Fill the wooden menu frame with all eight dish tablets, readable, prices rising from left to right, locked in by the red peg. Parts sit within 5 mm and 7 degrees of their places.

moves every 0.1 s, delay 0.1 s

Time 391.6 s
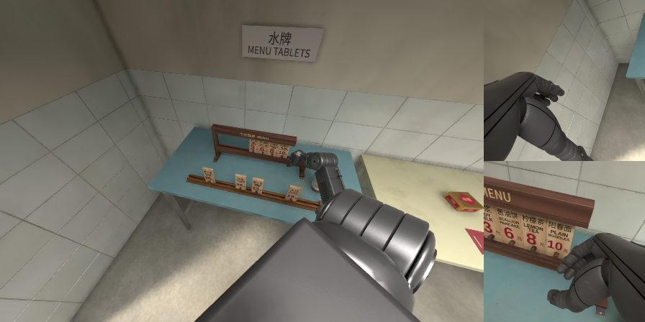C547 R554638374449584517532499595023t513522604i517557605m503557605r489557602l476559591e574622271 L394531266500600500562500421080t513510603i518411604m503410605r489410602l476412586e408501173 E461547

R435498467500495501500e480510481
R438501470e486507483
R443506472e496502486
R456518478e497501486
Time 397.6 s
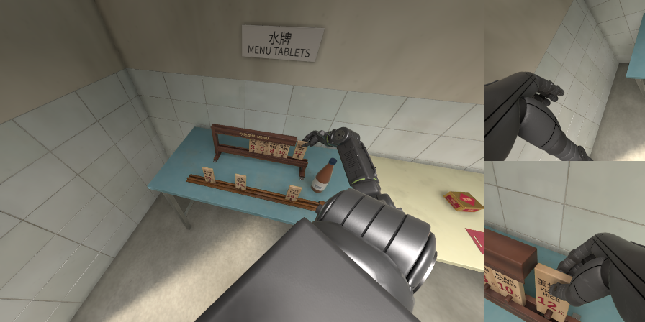C547 R580630399446583515520496598006t514529605i518548606m504547606r490546602l477542591e591602296 L394531266500600500562500421080t513510603i518411604m503410605r489410602l476412586e408501173 E461547

R499506499
R499507499
R499508500
R499508500
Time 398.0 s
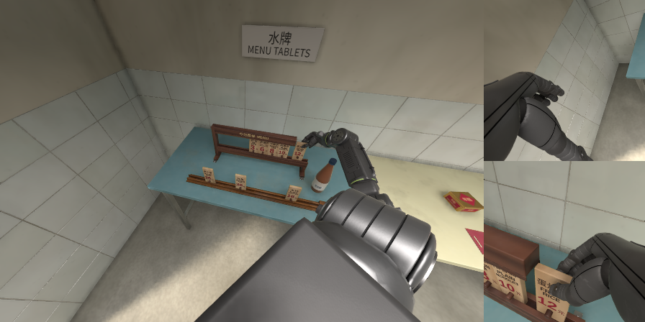C547 R579632399447583514520496598006t514529605i518548606m504547606r490546602l477542591e591602296 L394531266500600500562500421080t513510603i518411604m503410605r489410602l476412586e408501173 E461547

R498507500
R496504500
R494502501
R493501501
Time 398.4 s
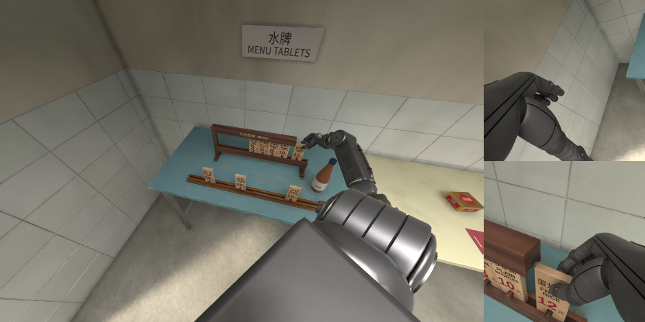C547 R578634399447583514520496598006t514529605i518548606m504547606r490546602l477542591e590603296 L394531266500600500562500421080t513510603i518411604m503410605r489410602l476412586e408501173 E461547

R493500502
R493500501
R495500501
hold
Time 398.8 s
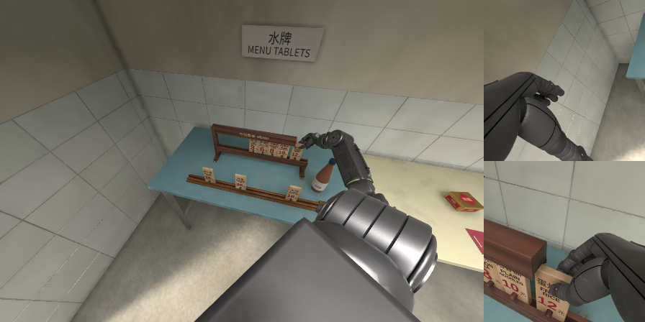C547 R576634400447583514520496598006t514529605i518548606m504547606r490546602l477542591e589603297 L394531266500600500562500421080t513510603i518411604m503410605r489410602l476412586e408501173 E461547

hold
hold
R499500500t499510497i499493498r499500500
R497500500t500504499i500498499m500499499r499500500
Rt500499500i500501500m500501500r500501500l500501500
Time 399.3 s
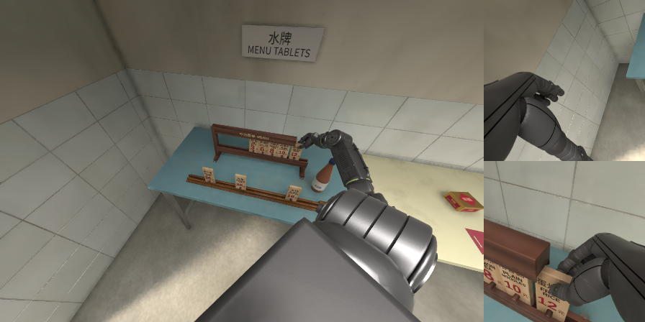C547 R575634400447583514520496598007t514528605i518548606m504547606r489547602l477542591e589603297 L394531266500600500562500421080t513510603i518411604m503410605r489410602l476412586e408501173 E461547

R497501499t500499500i500502500m500502500l500502500
R500501498t500498500i500502500m500502500r501502500l500503500
R503502497500501499500t500498500i500502500m500503500r501503500l500503500
R510506495498505497500t500495500i500506500m500506500r500508500l500507500
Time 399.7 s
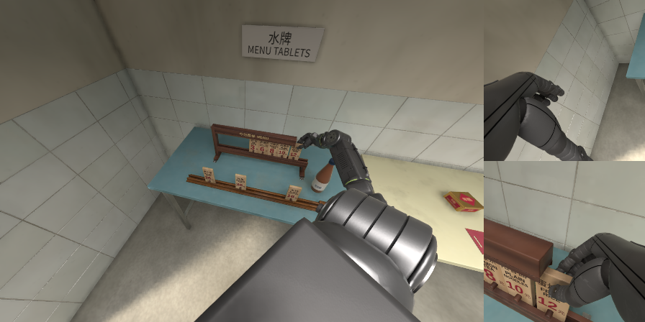C547 R575634400447584514520496598012t514526605i518550606m504550606r490549602l477545591e589604297 L394531266500600500562500421080t513510603i518411604m503410605r489410602l476412586e408501173 E461547

R516512493496509493500t500495500i500507500m500508500r500509500l500510500
R519515491494513490500t499496500r499507500l500512500
R519515491494516488500e507498491
R516512492493517487500i499501500l500506500e505499493
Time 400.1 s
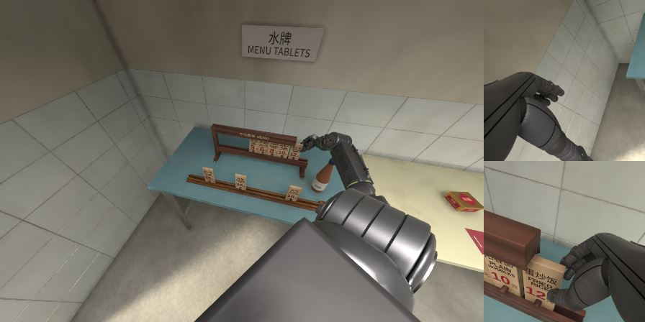C547 R581639397458589515534500594023t513521605i518557606m504557606r490557602l477557591e591604294 L394531266500600500562500421080t513510603i518411604m503410605r489410602l476412586e408501173 E461547

R512510493493518487500
R506512492493517487500
R501516491493517487500
R496521490495513490500
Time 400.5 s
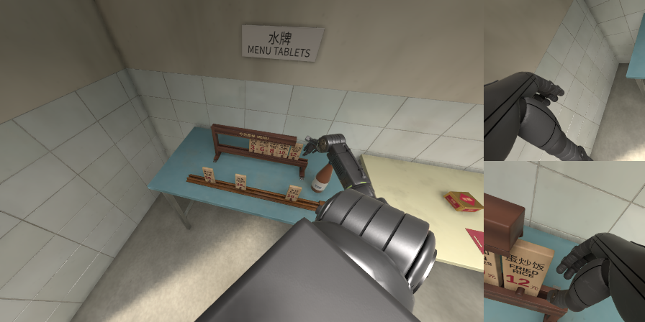C547 R584642395472595515549501587023t513521605i517557606m504557606r489557602l476559591e590605293 L394531266500600500562500421080t513510603i518411604m503410605r489410602l476412586e408501173 E461547

R491523491
R482520495501501501500
R475514500504497507500
R470509504507493512500
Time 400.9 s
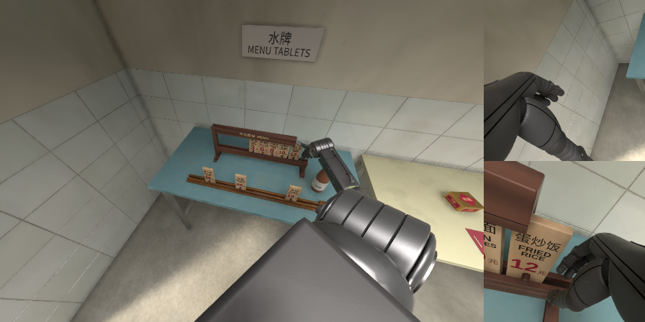C547 R579648394475596515553500585023t513521605i517557606m504557606r489557602l476559591e587608292 L394531266500600500562500421080t513510603i518411604m503410605r489410602l476412586e408501173 E461547

R469505506509492515500
R469504507509491517500
R472503507509492516500
R480503505507494512500
